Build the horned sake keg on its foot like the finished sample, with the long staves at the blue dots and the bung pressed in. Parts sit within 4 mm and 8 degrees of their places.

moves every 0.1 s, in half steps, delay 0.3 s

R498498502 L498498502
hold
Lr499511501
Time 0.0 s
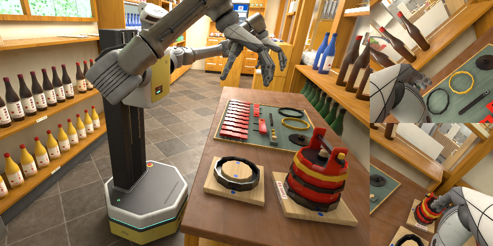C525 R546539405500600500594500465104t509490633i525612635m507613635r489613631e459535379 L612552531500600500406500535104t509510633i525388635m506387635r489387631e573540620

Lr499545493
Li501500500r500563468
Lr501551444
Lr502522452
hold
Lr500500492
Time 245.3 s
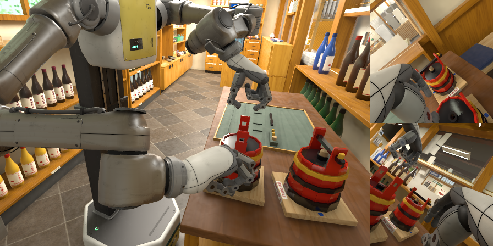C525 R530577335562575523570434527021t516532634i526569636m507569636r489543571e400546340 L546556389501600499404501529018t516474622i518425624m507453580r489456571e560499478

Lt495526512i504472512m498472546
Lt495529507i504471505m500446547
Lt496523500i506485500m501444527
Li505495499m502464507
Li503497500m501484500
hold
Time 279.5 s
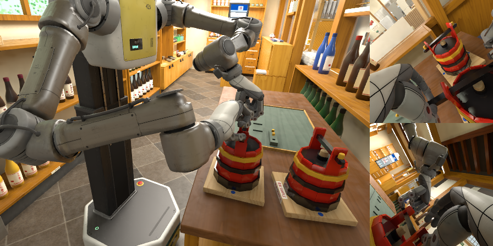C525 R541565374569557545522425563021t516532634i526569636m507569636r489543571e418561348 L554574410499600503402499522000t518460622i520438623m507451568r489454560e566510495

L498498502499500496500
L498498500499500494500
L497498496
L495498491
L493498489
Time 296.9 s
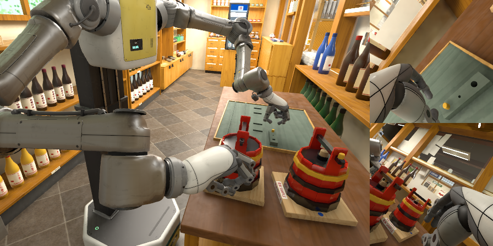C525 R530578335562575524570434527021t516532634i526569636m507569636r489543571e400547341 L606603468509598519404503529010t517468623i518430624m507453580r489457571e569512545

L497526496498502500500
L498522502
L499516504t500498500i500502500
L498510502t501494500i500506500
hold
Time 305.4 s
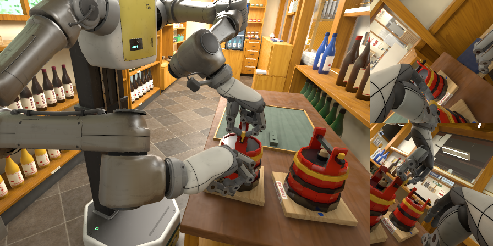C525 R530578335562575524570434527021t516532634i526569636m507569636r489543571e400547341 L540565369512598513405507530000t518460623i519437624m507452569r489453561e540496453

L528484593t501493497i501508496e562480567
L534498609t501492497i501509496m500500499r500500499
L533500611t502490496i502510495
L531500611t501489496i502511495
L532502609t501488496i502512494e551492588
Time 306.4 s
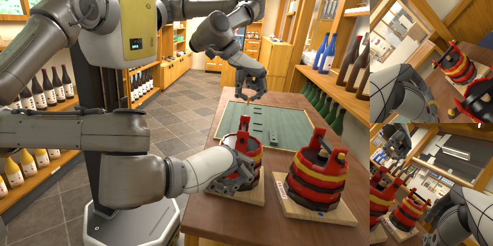C525 R530577335562575524570434527021t516532634i526569636m507569636r489543571e400547341 L553557410512598512405508530000t518460622i519438624m507452568r489453560e564486486

L496546497t501494498i501506497
L495530493t501495499i501505498
L495516491
L495506489t501495498m500500501r500500501
L493500489i501506497
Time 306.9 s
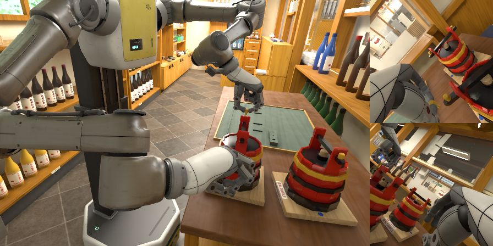C525 R530578335562575524570434527021t516532634i526569636m507569636r489543571e400547341 L555569414512598514405507530000t518460622i519437624m507452568r489453560e566493490

L493498489
L495498489
L495498491
L495498491
hold
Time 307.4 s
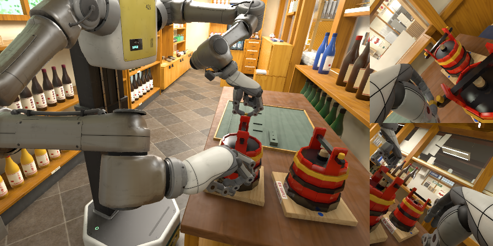C525 R530578335562575524570434527021t516532634i526569636m507569636r489543571e400547341 L553571410512598514405507530000t518460622i519437624m507452569r489453561e565496487

hold
hold
L501492510505500495500
L502484516510500487500
L500466514508500489500
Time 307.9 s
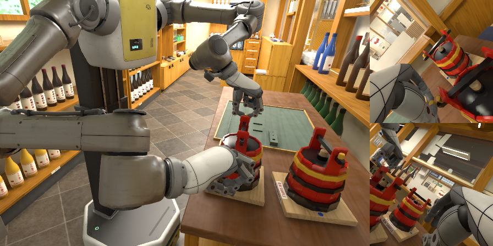C525 R530578335562575524570434527021t516532634i526569636m507569636r489543571e400547341 L553571408512598514405507530000t518461622i519437624m507452569r489453561e564496485

L499446508505500495500e499460496
L496436497e495444491
L493436481e483428476
L481458447e467452447
L471480415e454486425
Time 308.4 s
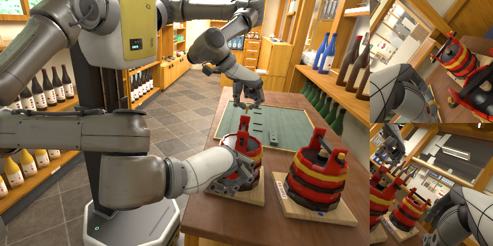C525 R530578335562575524570434527021t516532634i526569636m507569636r489543571e400547341 L554562411519596519406512531000t518461622i519437624m507452569r489453561e563491483

L465494398e445512414
L466498396t501493498i501507497e439516415
L465498398t501492497i501508496e433520416
L466500405t501491497i502509496m500500499r500500499e428524420
L474514422t501490496i502510495e436524437
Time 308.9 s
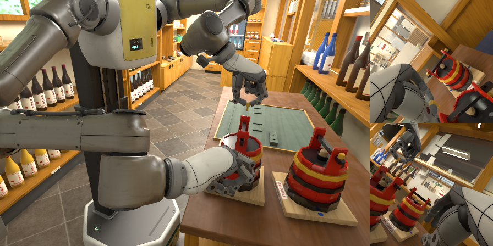C525 R530578335562575524570434527021t516532634i526569636m507569636r489543571e400547341 L548555391518596520406511531000t518461622i519437624m507452569r489453561e554482469

L481530447t501489496i502511495e452536455
L491536477t501488496i502512494e477534479
L500534500t501489496
L504528515t501490497i502510496
L502520516t501494498i501506497
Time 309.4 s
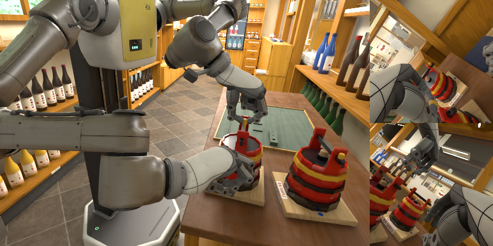C525 R530578335562575524570434527021t516532634i526569636m507569636r489543571e400547341 L541559370518596520405511531000t518460622i519438624m507452568r489453560e538488451

L501510510t501495499i501505498
hold
Lm500500501r500500501
hold
L499498504
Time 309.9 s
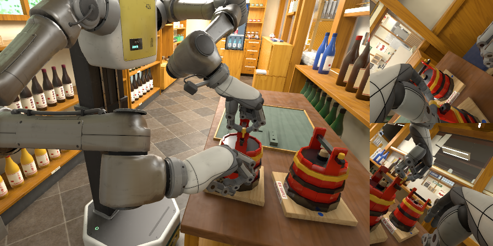C525 R530578335562575524570434527021t516532634i526569636m507569636r489543571e400547341 L542565372518596519406512531000t518460622i519437624m507452568r489453560e538492451

hold
L499498504
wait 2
L499498506497498506500
L499500506494498511500
L499502504495500509500
L499504504497500504500
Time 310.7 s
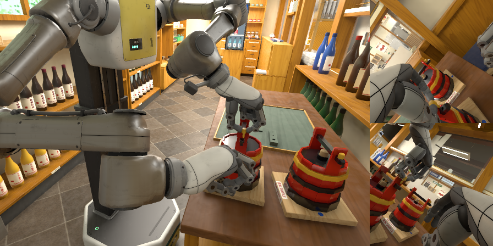C525 R530578335562575524570434527021t516532634i526569636m507569636r489543571e400547341 L542565372518597519406512531000t518460623i519437624m507452569r489453561e538492451

L499504504
L497506504
L497506504
L500504502
L500502502
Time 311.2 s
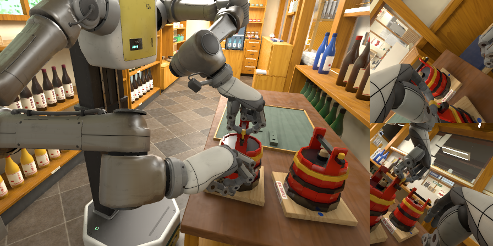C525 R530578335562575524570434527021t516532634i526569636m507569636r489543571e400547341 L542567372513598516405507530000t518460623i519437624m507452569r489453561e540493453

hold
L497498504
hold
hold
hold
L499504504
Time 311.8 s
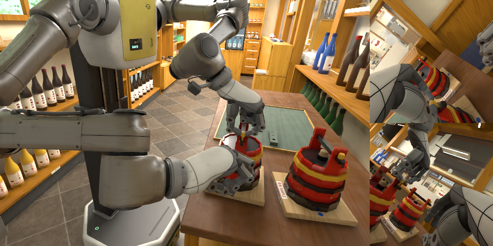C525 R530578335562575524570434527021t516532634i526569636m507569636r489543571e400547341 L541568372513598516405508530000t518460623i519437624m507452569r489453561e540494453

L499508504
L497510504
L498510502
hold
L499502504
hold
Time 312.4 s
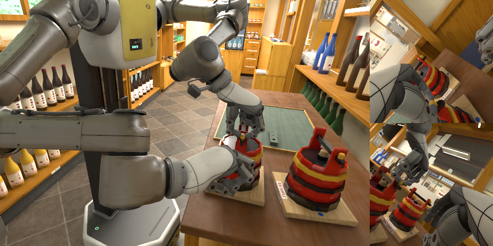C525 R530578335562575524570434527021t516532634i526569636m507569636r489543571e400547341 L541570372513598516405508530000t518460623i519437624m507452569r489453561e540495453

L499498504
Lt501496498i501504498
Lt500499499i500501499
Lt500501500i500499500
hold
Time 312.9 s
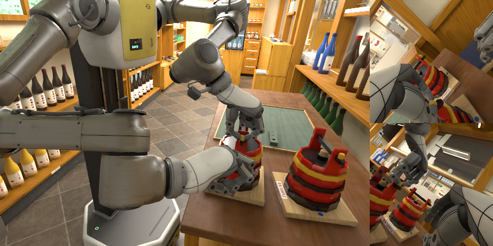C525 R530578335562575524570434527021t516532634i526569636m507569636r489543571e400547341 L542571372513598516405507530000t518460623i519437624m507452569r489453561e540496453

Lt500501500
Lt500501500i500499500
Lt499503500i499497500
Lt499507500i499494500m500501503r500501503
Lt499506500m500500506r500502506
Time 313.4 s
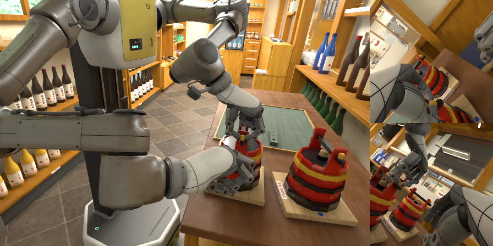C525 R530578335562575524570434527021t516532634i526569636m507569636r489543571e400547341 L541571372513598516405508530002t518462623i519435624m507452569r489453561e540496453

Li500498500m500500506r500503507
Lt500501500m499500506r500501505
Lm499501505r500501504
Lm500501504
Lm500500502
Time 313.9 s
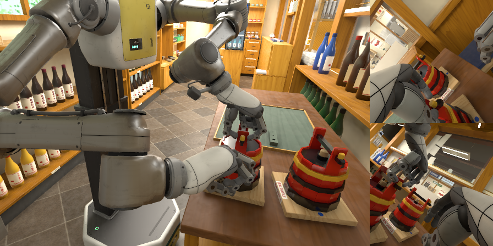C525 R530578335562575524570434527021t516532634i526569636m507569636r489543571e400547341 L541571372513598516405508530011t516469623i518430624m507452575r489456568e540496453

L497494504m500500501r500500501
L498480502
L498460500m500500501e497476496
L495438489500500502500e491462493
L494422485500504502500e491454493
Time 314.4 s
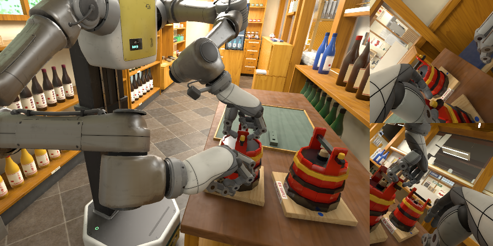C525 R530578335562575524570434527021t516532634i526569636m507569636r489543571e400547341 L541570372513598516405508530011t516469623i518430624m507453579r489457571e540496453

L507432525497516504500
L524448576495528507500
L539466614495534509500
L545480629495538509500t500501500i500499500e598476644
L543488631495538509500t499504500i499496500e586482657
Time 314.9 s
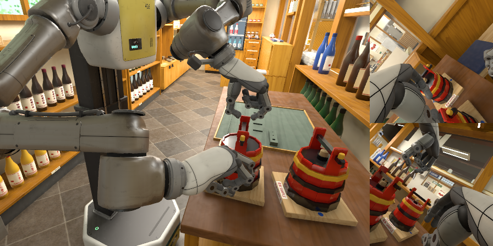C525 R530578335562575524570433527021t516532634i526569636m507569636r489543571e400547341 L542555374512598514407506537011t516469623i518430624m507453580r489457571e543486456

L539488628496538512500t499508499i499492499e569490663
L539488628496538512500t498510499i498490499e553494673
L541488629496538512500t499507500e536496678
L540490622497536510500e519492674
L537490614497534510500
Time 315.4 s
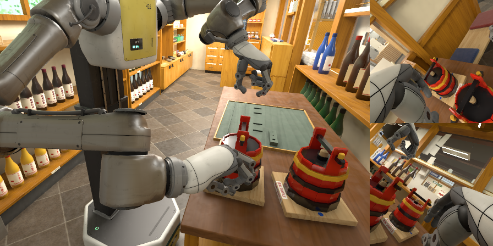C525 R530578335562575524570434527021t516532634i526569636m507569636r489543571e400547341 L553549406507600505425502566020t516474622i517424624m507453580r489457571e567479494

L528492591497526508500
L520494563497518506500
L510498534499510504500
hold
hold
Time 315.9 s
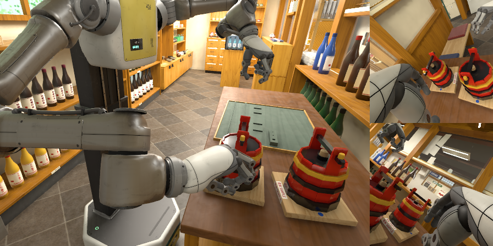C525 R530577336562575524570434527021t516532634i526569636m507569636r489543571e400547341 L562547433501600500447501585027t515479622i516418623m507453580r489457571e571477537

hold
hold
hold
hold
hold
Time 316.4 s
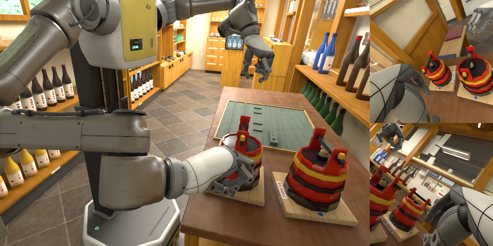C525 R530578335562575524570434527021t516532634i526569636m507569636r489543571e400547341 L563547435500600500449500586027t515480622i516418623m507453580r489457571e570477543

hold
hold
hold
hold
hold
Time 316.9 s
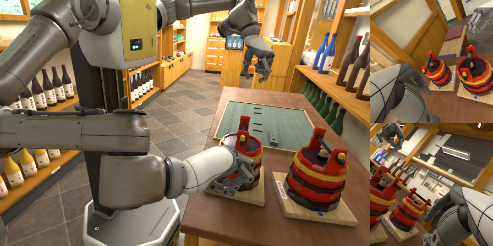C525 R530578335562575524570434527021t516532634i526569636m507569636r489543571e400547341 L563547435500600500449500586027t515480622i516418623m507453580r489457571e570477543

hold
hold
hold
hold
hold
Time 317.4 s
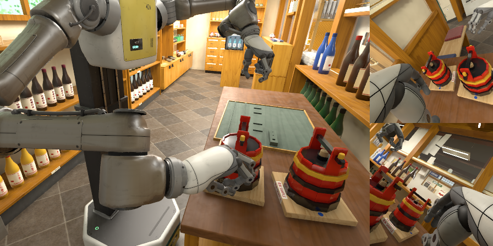C525 R530578335562575524570434527021t516532634i526569636m507569636r489543571e400547341 L563547435500600500449500586027t515480622i516418623m507453580r489457571e570477543

done
